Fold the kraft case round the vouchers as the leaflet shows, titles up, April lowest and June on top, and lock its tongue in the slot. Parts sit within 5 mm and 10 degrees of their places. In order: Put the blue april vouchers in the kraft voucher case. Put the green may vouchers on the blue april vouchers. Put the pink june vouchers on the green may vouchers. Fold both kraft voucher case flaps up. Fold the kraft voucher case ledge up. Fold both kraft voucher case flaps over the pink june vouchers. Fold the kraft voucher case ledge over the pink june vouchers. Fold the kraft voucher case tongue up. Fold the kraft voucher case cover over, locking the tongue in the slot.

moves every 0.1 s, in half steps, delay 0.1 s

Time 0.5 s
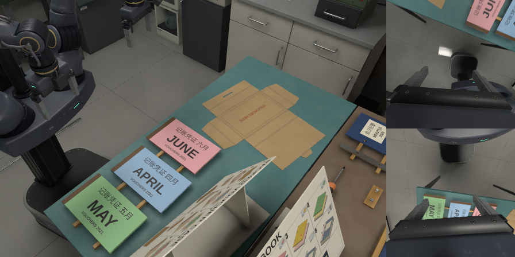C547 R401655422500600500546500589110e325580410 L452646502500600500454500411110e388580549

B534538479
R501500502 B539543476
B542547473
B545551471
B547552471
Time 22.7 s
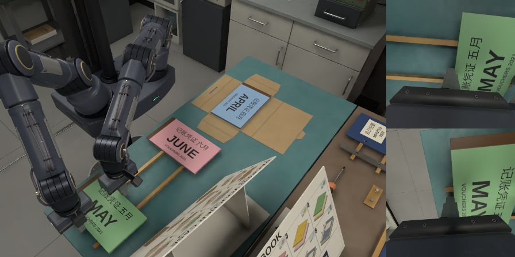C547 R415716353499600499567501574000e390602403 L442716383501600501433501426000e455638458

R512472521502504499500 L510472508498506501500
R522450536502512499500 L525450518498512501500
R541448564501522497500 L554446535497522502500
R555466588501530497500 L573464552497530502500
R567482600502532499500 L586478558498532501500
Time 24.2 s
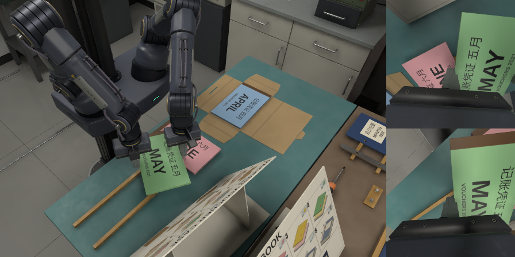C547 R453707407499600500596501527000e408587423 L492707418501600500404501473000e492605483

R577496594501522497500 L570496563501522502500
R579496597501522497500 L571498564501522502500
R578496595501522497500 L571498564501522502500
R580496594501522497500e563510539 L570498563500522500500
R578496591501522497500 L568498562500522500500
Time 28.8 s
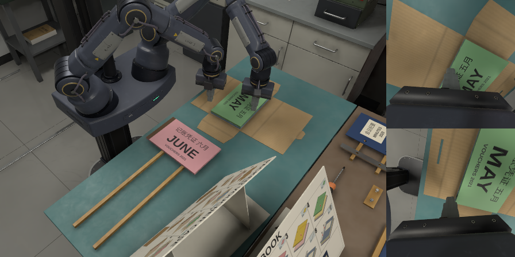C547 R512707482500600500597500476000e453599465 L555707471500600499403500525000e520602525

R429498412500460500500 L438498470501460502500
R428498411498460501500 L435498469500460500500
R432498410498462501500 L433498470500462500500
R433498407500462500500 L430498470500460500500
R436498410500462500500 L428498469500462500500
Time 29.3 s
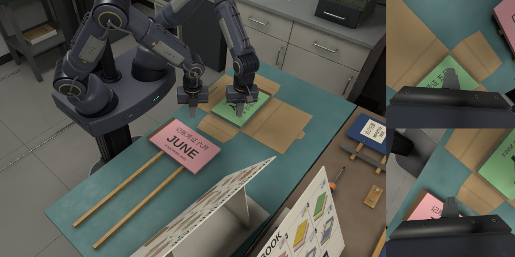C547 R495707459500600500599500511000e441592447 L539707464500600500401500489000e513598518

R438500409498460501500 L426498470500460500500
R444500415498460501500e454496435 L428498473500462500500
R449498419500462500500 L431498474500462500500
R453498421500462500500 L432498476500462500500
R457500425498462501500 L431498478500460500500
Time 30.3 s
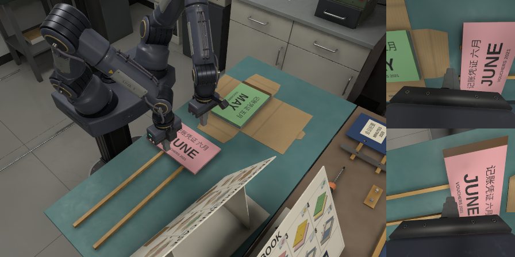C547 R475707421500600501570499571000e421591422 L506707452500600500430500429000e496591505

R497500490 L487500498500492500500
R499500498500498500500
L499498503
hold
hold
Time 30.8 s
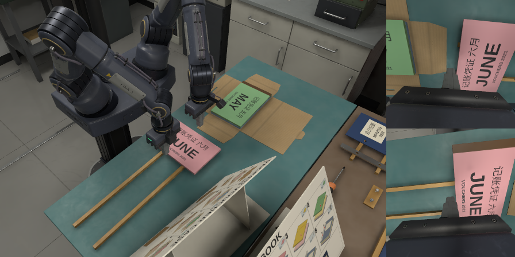C547 R474708419500600500567500574000e420592421 L504707452500600500433500426000e495591505

hold
R499498503
hold
L498498501
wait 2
R497516499 L497518499500498500500
R497534499 L495536499501498502500
R497542499 L496542500
R498536501497498499500 L497534499
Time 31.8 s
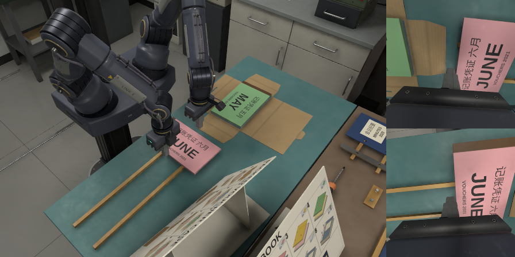C547 R474712419500600501567500574000e424594420 L504712452500600500433500426000e496594501

R505520509 L491520496
R511506514 L486506488
R508498514
L495498496
R504498507502500499500
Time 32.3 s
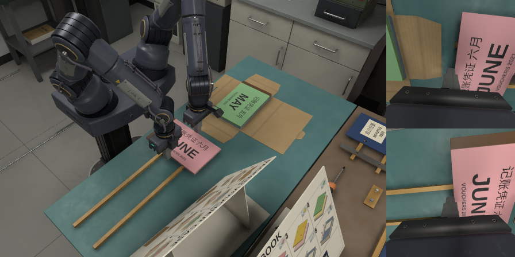C547 R475716420500600499567501575000e427595420 L502716450500600501433501425000e496595497

R503498505
hold
R504494507 L495496496
R506476513502504499500 L502476499498504501500
R510458520502512499500 L510456501497512502500
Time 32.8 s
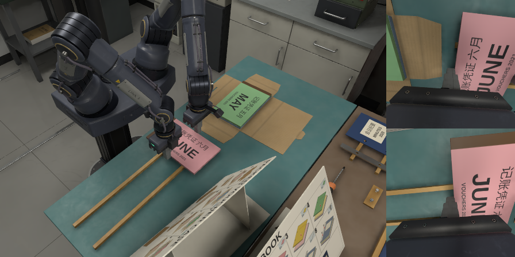C547 R475716420499600499567501574000e427595420 L502716450500600501433501426000e495595497

R517456539501522497500 L529454506496524500500
R526468555501532497500 L545468513497532499500
R534478568502536499500 L555480518498536501500
R539486572502536499500 L559488520498538501500
R545490578501538497500 L563492523498540501500
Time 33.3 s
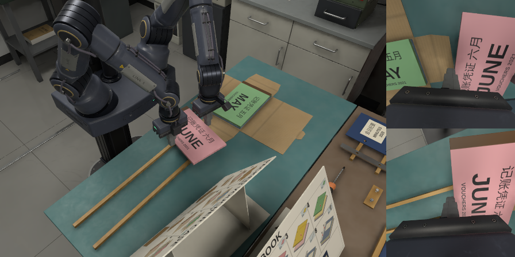C547 R481708433499600499585502553000e429591430 L515708455500600501415501447000e502593508

R548492581501538497500 L560494527498538501500
R556494585501538497500e544508546 L565494531498538501500
R560496588501538497500 L563496532499540503500
R563496588502538496500 L565496534499540503500
R565494589502538496500 L563496532498538501500
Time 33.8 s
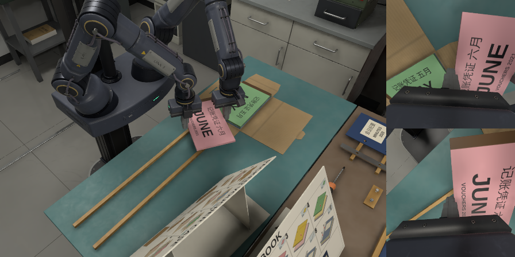C547 R492707451498600499597502525000e438592440 L531707461500600501403500475000e509596515

R568496590500538496500 L562498533498538501500
R569496591500540496500 L560498534500540500500
R570496589502540496500 L556498534501540502500
R570496586502538496500 L553498534501538502500
R569496580500536496500 L548500529499538503500
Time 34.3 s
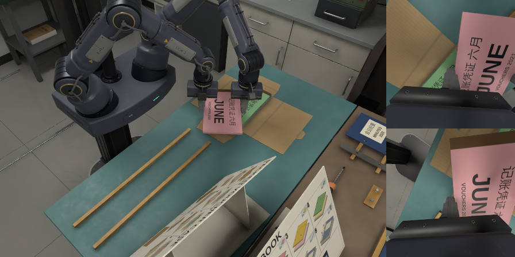C547 R508707474498600500600502491000e450597457 L548707470500600500400500508000e517599523

R569496580500538496500 L544500530501538502500
R567496576500538496500 L540500527501538502500
R566498570500538496500 L536500525501538502500
R563500565500538496500e535550547 L530502522501540502500
R557500559501538497500 L520504518501538502500
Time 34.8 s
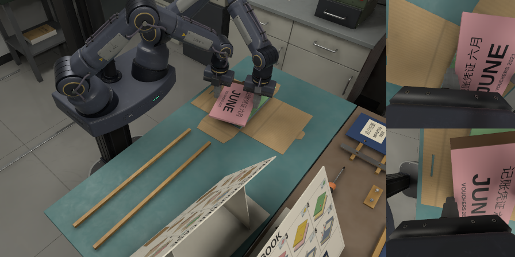C547 R525708495498600499590501456000e461610476 L562707477501600500410500544000e523604529

R549502550501536497500 L513506513501536502500
R542502538500530496500 L506504510501530502500
R527500521500520496500 L500502507501520502500
R514498508 L496500505
R506496499
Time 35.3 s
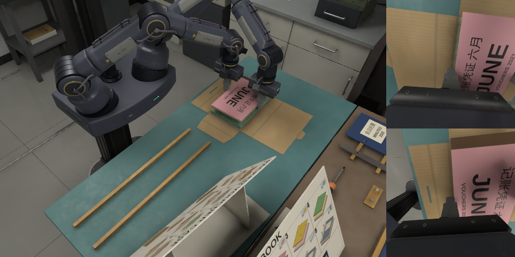C547 R533709504498600500578501438000e465619483 L565709479501600500422501562000e525606531

hold
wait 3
R501508495 L493512504
R501522495 L492524502
R500524493 L493526504
R501514495 L493516504
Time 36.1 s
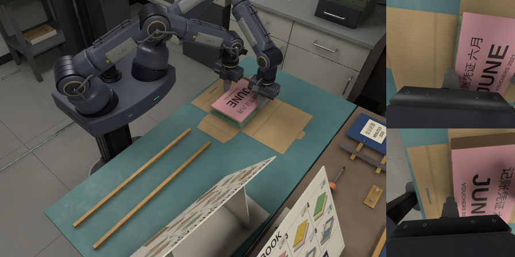C547 R533712505499600500578501438000e466620483 L565711479500600500422500562000e526607530

R501504495 L493508504
hold
hold
hold
R492480502 L502480496
R483466503 L511462498501502502500
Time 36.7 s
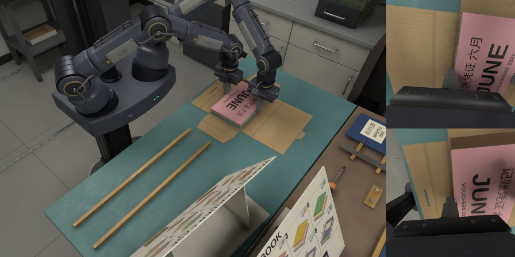C547 R533714504499600500578501438000e466620483 L565714479500600500422500562000e527609530

R470460478501496502500 L519458528504508502500
R460470442503490505500 L520472572505512504500
R457482416504484507500 L525486599506514506500
R454494408505484509500 L523496608509516507500
R454500404505484509500 L522500610509518507500
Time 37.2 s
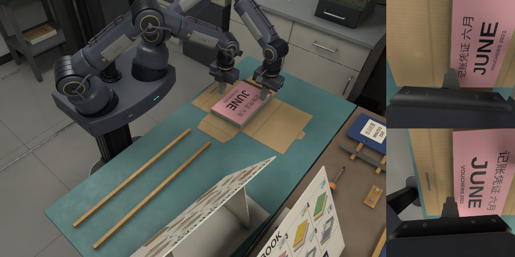C547 R526707495497600502582504443000e462611476 L570707490498600503427496568000e526606537

R454500404505484509500 L524498609508518505500
R453498402505482509500 L523498612508516505500
R453500407503482510500 L523502608508516505500
R453506407502484508500 L523506608509516507500
R454512408502484508500 L523510608507516508500
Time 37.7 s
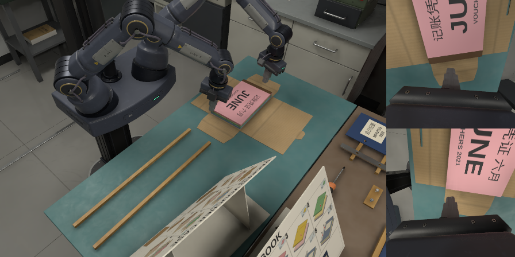C547 R514707468487599505590513458000e457604455 L577708522493599511440487579000e525607551

R458516411504484507500e490504436 L521516601506516506500
R465516426504488507500 L518516585507514503500
R476512452503492505500 L511510554
R488504479 L503502524
R494500494 L498500508500502500500
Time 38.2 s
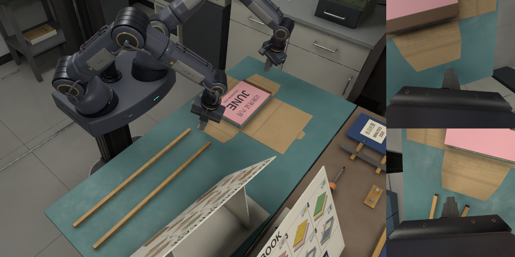C547 R506711450482598507593519468000e455605444 L582711542490598516449481584000e526610556

hold
hold
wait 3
R497498499
R495498499 L496496498
R493498497
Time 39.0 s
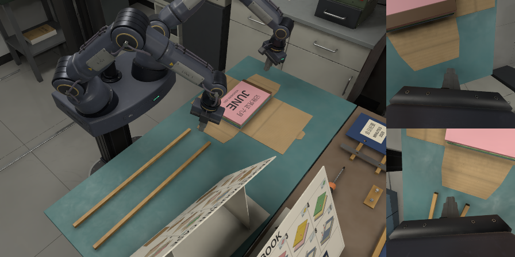C547 R506711449482598506593519468000e455605444 L582711543490598517450481584000e526610556

R496500498
L497498499
hold
R497502499 L497502499
R498520501 L495520499
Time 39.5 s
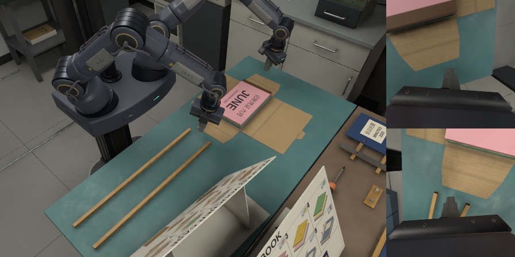C547 R506711449482598506593519468000e455605444 L582711542490598517450481584000e526610556

R499538503 L493538497
R499540503 L495540496
R499528503499500498500 L496528498500498500500
R501514506 L491514493
R506502510 L488502491
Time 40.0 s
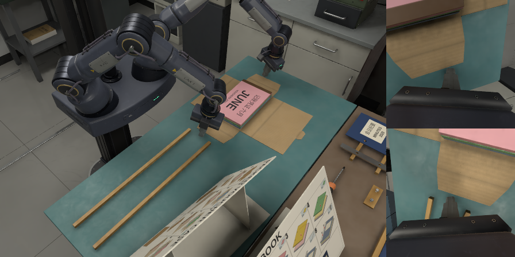C547 R506719449482598506593519468000e458608445 L581719542490598517449481584000e529613555

R507498512 L487498489
R503490510 L490490492
R500476504 L491478493
R501462506 L490462492
R506450510 L487450487
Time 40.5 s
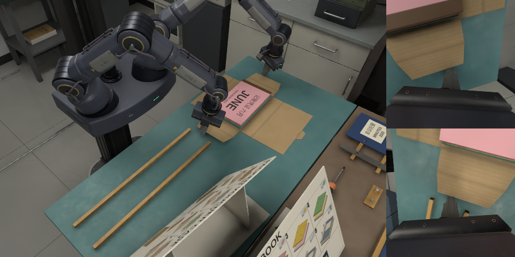C547 R507715451482598505593519468000e457607446 L580715541490598517449480584000e527611555

R510444517 L483442480
R517442525 L476442472
R519446528501502497500 L475446471
R502472508500514496500 L491472493495488499500
R481500484498526492500 L511502519492474495500
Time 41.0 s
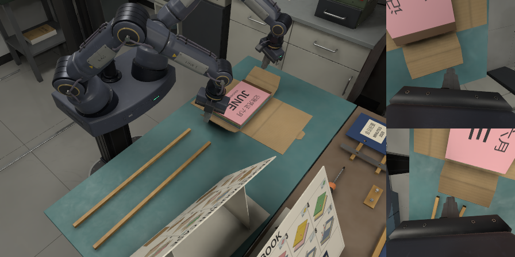C547 R510703455483598506592518464000e454603449 L577703537490598516446482582000e522604555

R471530471497532490500 L519532531492466495500e513524522
R473550474497534490500 L515548526491466493500
R483562487495532491500 L507560515491468493500
R493558500493528492500 L498558504493472492500
R502536511497518495500 L489536493497482495500
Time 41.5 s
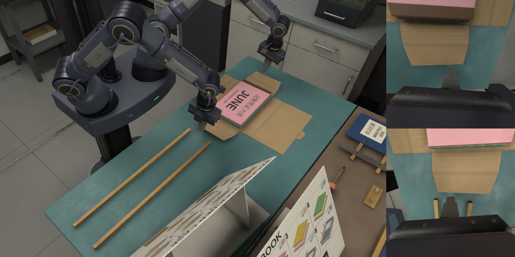C547 R506715450492600505579510440000e454602449 L580716542492599506425490565000e525610559

R509506515 L485504486
R515464521e494492506 L479462477
R522432529 L473432470
R534422545 L462426455
R543436556 L453440445
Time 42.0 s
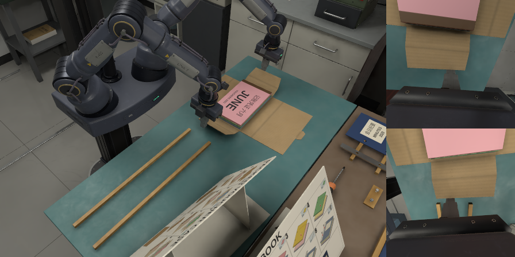C547 R510706456493600505577509437000e452600452 L575706537494600507422491562000e520602558

R546460557 L452462443
R545476555 L453474445
R540488551 L455488448
R537496550 L456496450
R531510544 L462508455
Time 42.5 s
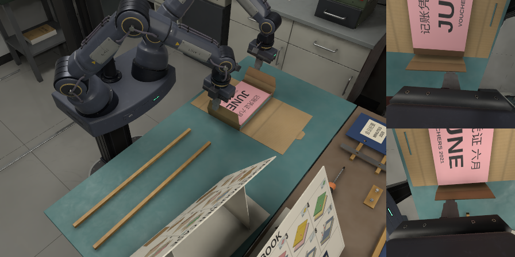C547 R521701469493600505577509437000e457604460 L564701523493600506422491562000e515597554

R528522539 L466520462
R522532529 L474530472
R513532518 L482534483
R505524509 L489524490
R499508503
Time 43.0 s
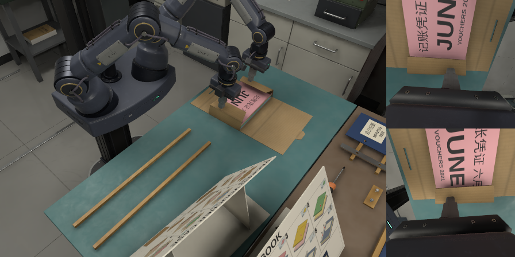C547 R526707476493600505577509437000e462610464 L559707517493600506422491562000e517598551

R496488498 L499488503
R490472492 L504472507
R485454483 L509452515
R479446485499500498500 L513446511
R466466513496500498500 L518464473496500498500
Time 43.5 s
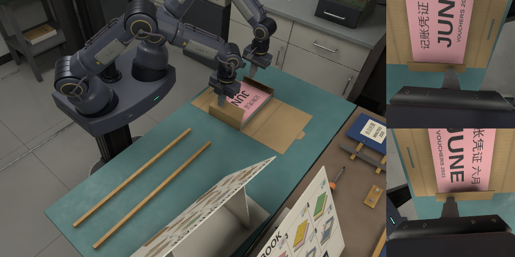C547 R525701474493600505577509437000e460607463 L561701518493600506422491562000e514596552

R454496548494500494500 L520490425494500494500
R449516566493500492500 L521506399494500494500
R449520566496500493500e473476537 L519510395496500493500
R445524564497500495500e478482534 L514514396496500493500
R442528558497500495500 L511522398496500493500
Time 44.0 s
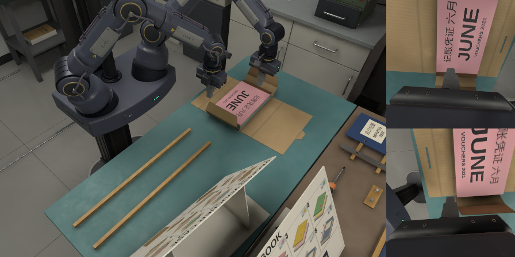C547 R513702486498600501578502437000e452599470 L567700498497600502422497563000e519599545

R440534555 L502534403
R441538549 L496542409
R443538546 L493542415499500498500
R451534539 L492538428
R468520524 L492522456
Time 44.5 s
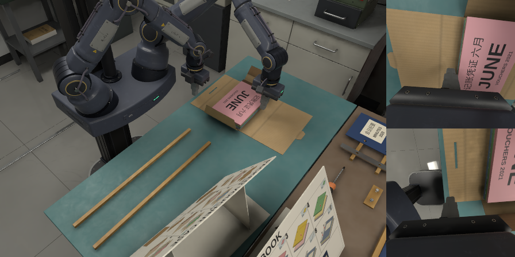C547 R499711500500600500578500437000e447596480 L567709474499600501422499563000e527609529

R484510512 L497510479
hold
hold
hold
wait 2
R500514500 L496520500
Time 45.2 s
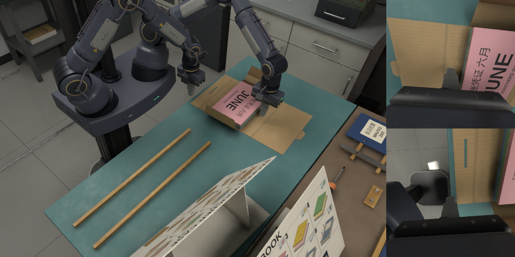C547 R496713502500600500578500437000e447596482 L567712470500600500422499563000e528612524

R502528499 L496540500497502499500
R501532497 L497544502
R501524497 L498528501
R503514493 L497512499
R508504490
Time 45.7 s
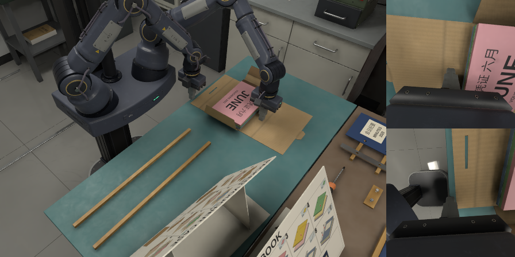C547 R497719502500600500578500437000e450600483 L567719470500600499423501563000e530615524

R510500489
R504494495
R502484496
R504470495
R507456491
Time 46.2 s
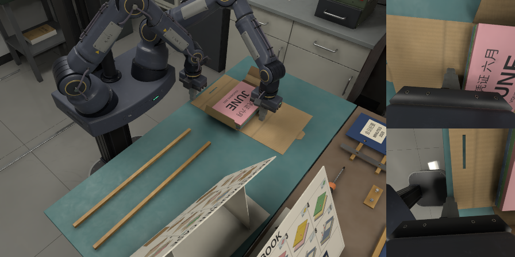C547 R498718501499600500578501437000e451600482 L567719470500600499423501563000e530615524

R512446488
R520440483e482478478
R522444482499500498500e486482476 L496506500
R501476497 L496488500
R478514518 L494466501
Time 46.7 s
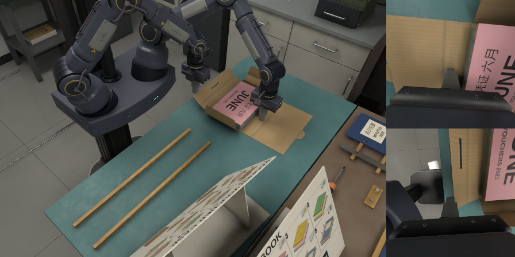C547 R501705498499600500578501437000e446595478 L567719470500600499423501563000e530615524

R471552525 L487446506
R477572516 L478442513
R492556502 L464462526
R505520492 L454484537
R510480489 L457504533
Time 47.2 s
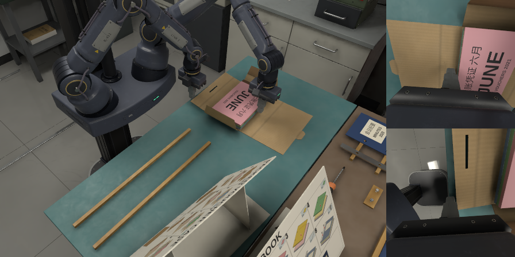C547 R497718501500600500578500437000e450599482 L562709474500600499423501563000e525606530

R510456489 L468514524
R520440483 L484522512
R531438474 L493522504
R543440463 L495514503
R552446455 L492508502
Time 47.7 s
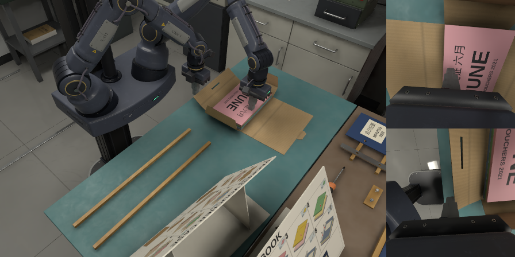C547 R501708498499600500578500437000e447596479 L557712478500600499423501563000e524605531

R563458446
R570470442
R565490445
R554504454
R541522464e534532479
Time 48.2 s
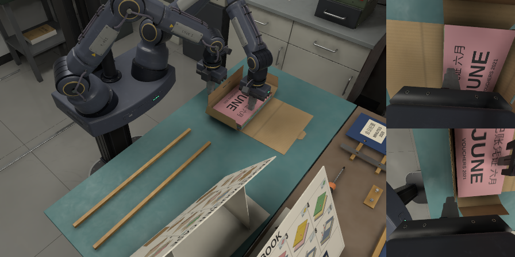C547 R518698484500600500578500437000e453600470 L556712479500600499423501563000e524605531

R529532471e532532483
R516540481e527528491
R507542491e520524498
R494536501
R488528507
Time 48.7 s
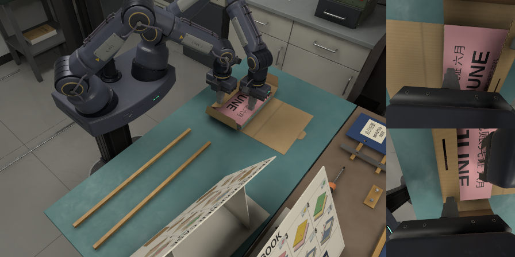C547 R525706479500600500578499437000e459606468 L556712479501600499423501563000e524605531

R486518508
R488510507
R479488512 L497508499
R468466521 L499508498
R461446528
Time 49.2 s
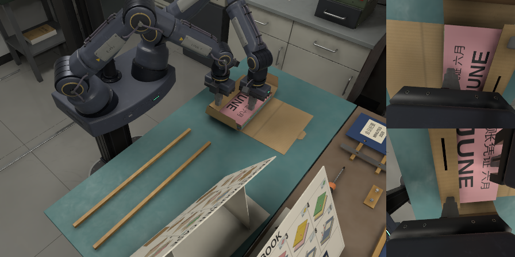C547 R522707481500600500578500437000e458605469 L556712479500600499423501563000e524605531

R460438531
R471452522
R484476512
hold
R497496502
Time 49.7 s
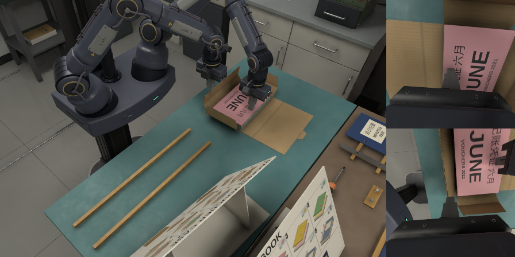C547 R515695487500600500578500437000e449596471 L556712479500600500423500563000e524605531

hold
hold
hold
R491498482501500502540 L502468508500500500540
R484496465502500503540 L509432523500500500540
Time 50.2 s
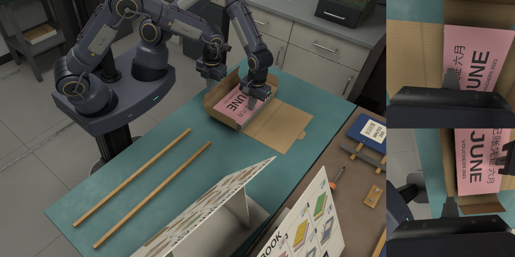C547 R515695487500600500578500437000e449596471 L556712479500600500423500563000e523604532

R479492457502500503540 L519424551501500502540
R479492461504500502540 L528448581502500503540
R481494460502500503540 L536464595503500505540
R480496459502500503540 L539468596505500504540
R480494459502500503540 L537468597504500502540
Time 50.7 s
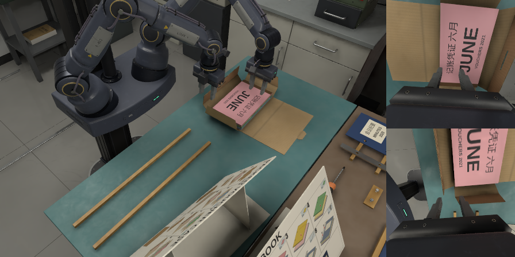C547 R511694477497600502578504437049e447594465 L563699494498600501423498563048e519599542

R479494457504500502540 L535468598504498502540
R480496459502500503532 L530474601502500503533
R482500459502500503500 L522484603502500503500
R488512465 L512496609504500502500
R495524473501500502500 L500508605504500502500
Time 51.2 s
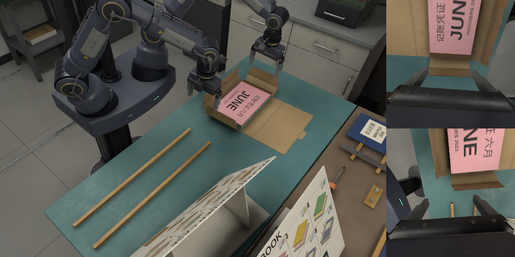C547 R506693465494600504578508437110e444592457 L572692522494600503423493563110e514596554

R501532483 L486530581e494504532
R505532490 L478548557
R502520496 L482538527
R501508497 L490518511
hold
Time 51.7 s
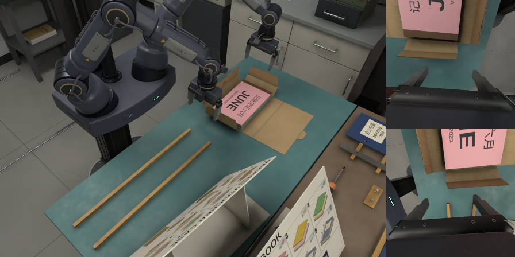C547 R507700462493600505578508437110e448595456 L569700538493600505423492563110e513597559

hold
hold
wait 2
R508506514502500499500 L482504485502498499500
R521510527 L466508471502496499500
R532506541503498501500 L458504458
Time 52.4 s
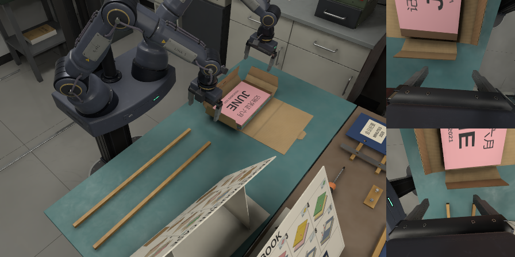C547 R508701463493600505578508437110e448596456 L568701537493600505422492563110e513597559

R535496547 L459496455
R535498547 L459498455
R531506544e526524520 L463504457
R528516539e526528517 L467512461
R524520532e524526516 L471518468
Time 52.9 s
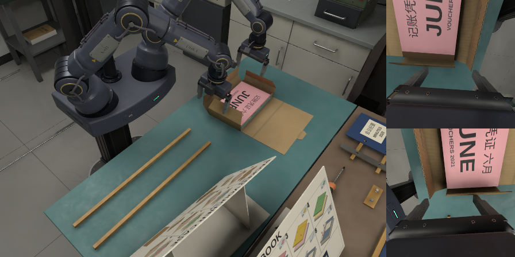C547 R518702475493600506578510438110e457603463 L558702525494600506422492562110e511594555

R516520523 L479520477
R508516514 L487516487
R499510503 L495510496
R492504495 L500504504
R490502492500500500500 L502500508
